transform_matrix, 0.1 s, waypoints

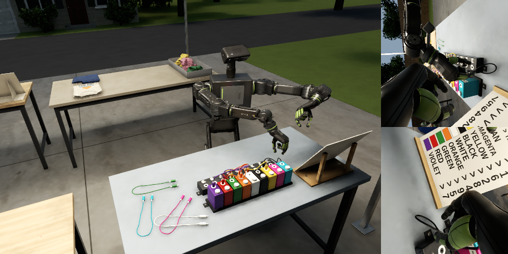R 594 178 97, 12 -8 -99, 50 87 -1, 14, tips 15 26 125, 15 67 126, 7 43 74, -10 40 66, -21 39 60. L 566 304 243, 70 -15 -70, 20 98 -1, 13, tips 15 -27 124, 15 -67 125, 6 -44 74, -10 -40 66, -22 -39 60. Base. Camera 1755 -349 935, -87 3 -49, 5 100 -4
right matrix: -0.859 0.497 0.124 0.594 0.490 0.868 -0.081 0.178 -0.148 -0.009 -0.989 0.097; gripper: 0.014; thumb: 0.015 0.026 0.125; index: 0.015 0.067 0.126; middle: 0.007 0.043 0.074; ring: -0.010 0.040 0.066; little: -0.021 0.039 0.060
left matrix: -0.687 0.202 0.698 0.566 0.138 0.979 -0.148 0.304 -0.714 -0.005 -0.700 0.243; gripper: 0.013; thumb: 0.015 -0.027 0.124; index: 0.015 -0.067 0.125; middle: 0.006 -0.044 0.074; ring: -0.010 -0.040 0.066; little: -0.022 -0.039 0.060
base: 0.000 0.000 0.000

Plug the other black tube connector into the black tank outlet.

right matrix: -0.851 0.513 0.113 0.594 0.507 0.858 -0.079 0.178 -0.137 -0.010 -0.990 0.098; gripper: 0.013; middle: 0.006 0.043 0.074; ring: -0.010 0.040 0.065
left matrix: -0.685 0.198 0.701 0.566 0.133 0.980 -0.147 0.305 -0.716 -0.007 -0.698 0.244; gripper: 0.014; thumb: 0.015 -0.027 0.123; middle: 0.006 -0.044 0.073; little: -0.021 -0.039 0.059
